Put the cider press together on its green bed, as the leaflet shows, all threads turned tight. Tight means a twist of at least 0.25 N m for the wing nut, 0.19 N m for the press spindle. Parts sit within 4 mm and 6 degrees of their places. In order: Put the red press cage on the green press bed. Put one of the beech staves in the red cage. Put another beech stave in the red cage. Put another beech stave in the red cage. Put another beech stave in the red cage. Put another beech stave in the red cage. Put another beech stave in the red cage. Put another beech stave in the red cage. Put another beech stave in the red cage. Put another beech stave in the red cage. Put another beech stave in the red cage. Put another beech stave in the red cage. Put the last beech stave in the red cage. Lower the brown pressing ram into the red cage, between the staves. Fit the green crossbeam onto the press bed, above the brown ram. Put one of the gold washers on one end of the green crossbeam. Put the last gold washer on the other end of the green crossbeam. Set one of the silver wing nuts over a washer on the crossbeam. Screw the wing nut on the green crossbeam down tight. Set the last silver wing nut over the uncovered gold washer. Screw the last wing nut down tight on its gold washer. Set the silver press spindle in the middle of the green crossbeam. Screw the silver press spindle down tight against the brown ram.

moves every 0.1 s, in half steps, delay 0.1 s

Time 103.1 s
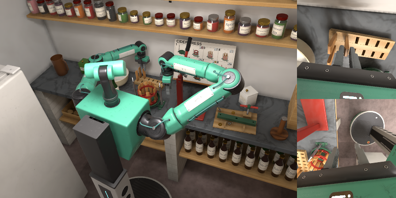C542 R506745539500600500479500402041e574686476 L460804677499600502586502449008e384741622

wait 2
L500474497
L498450496
L495436486500498500500e496468502
L492438471500496500500e484466501
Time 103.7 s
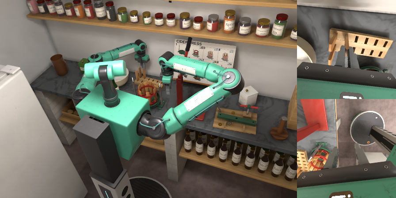C542 R506745539500600500479500402041e574686476 L460799677499600502586502449008e383739622

L487442442502492501500
L482446415504486501500
L478442397504484501500
L478440390503482500500e443474492
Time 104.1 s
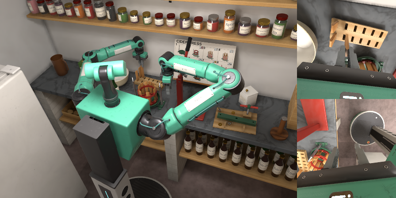C542 R506745539500600500479500402041e574686476 L457787666498600504589503455008e374733621

L484434389503482500500e455466490
L488430390502482501500
L493426391500480500500
L496426394501480498500
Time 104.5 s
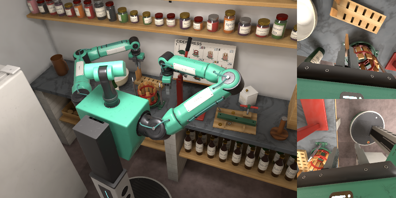C542 R505745539500600500479500402041e574686476 L453774644498600508594504467008e362726620

L499430399501480498500
L500440404498478499500e501468496
L500464414494472498500e502476497
L499494426491466498500
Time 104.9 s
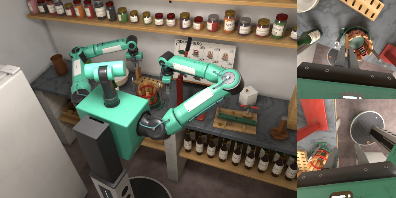C542 R505745539500600500479500402041e574686476 L452761624498600509598503481008e360720618

L496528439491464498500
L495552451491470498500
L495558471496482499500
L497548488
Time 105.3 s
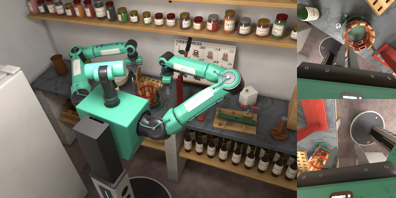C542 R506745539500600500479500402041e574686476 L451765611499600503600501505008e359721618

L498526496500498500500
hold
hold
hold
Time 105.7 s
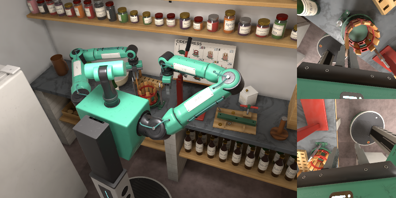C542 R505745539500600500479500402041e574686476 L451772610498600503600501508008e359724618

L498508499500498500500
L498520499500496500500
L500524497
L500526497
L498540499
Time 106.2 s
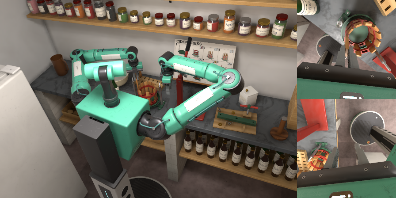C542 R505745539500600500479500402041e574686476 L451775610498600502600501510008e359725619

L497556500e499518502
L497566500503500500500
L497564500
L497554500
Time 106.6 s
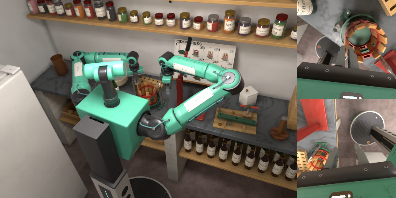C542 R505745539500600500479500402041e574686476 L451786610498600502600501510008e358729619

L498540499
L498532499
L497528500
L497516500
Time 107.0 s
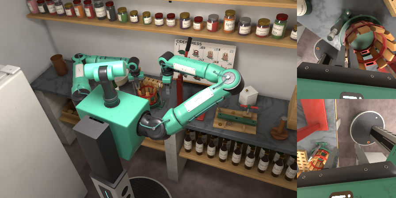C542 R506745539500600500479500402041e574686476 L451795610499600503600501510008e358734619

L498506499
hold
hold
L498498499500500500513
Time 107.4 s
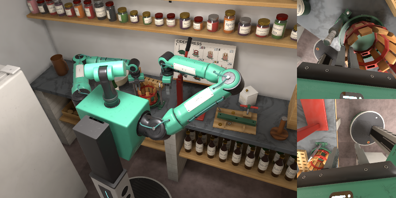C542 R506745539500600500479500402041e574686476 L451798610499600503600501510008e358735619

hold
hold
hold
L498494499
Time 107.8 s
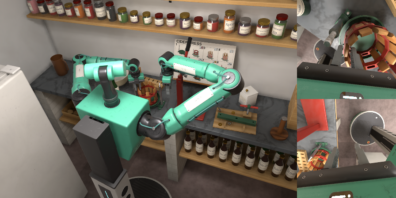C542 R505745539500600500479500402041e574686476 L450798610499600503600501510021e358735619

L501476498499502502500
L504454501499506502500
L517440513496524502500
L526440528492540501510
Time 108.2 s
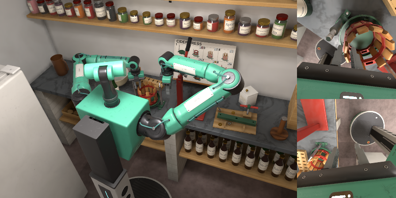C542 R505745539500600500479500402041e574686476 L451792611498600502600502506021e359733619

L530460546492542501500e531482506
L525484562497536500500
L511504587500530500500
L498516604501526498500
